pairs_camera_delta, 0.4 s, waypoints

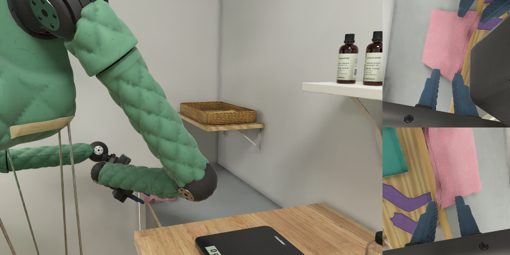R -192 286 1393, 69 54 48, 59 -80 5, 28. L -236 230 1482, 78 61 16, -61 79 -6, 20. Base. Camera 1360, 0 -98 -18

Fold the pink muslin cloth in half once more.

R: position x=-22 y=+0 z=-9 rotation rx=+2.2 ry=-1.8 rz=-2.3 | L: position x=+0 y=+0 z=+0 | base forward=+0 left=+0 turn_left=+0.0
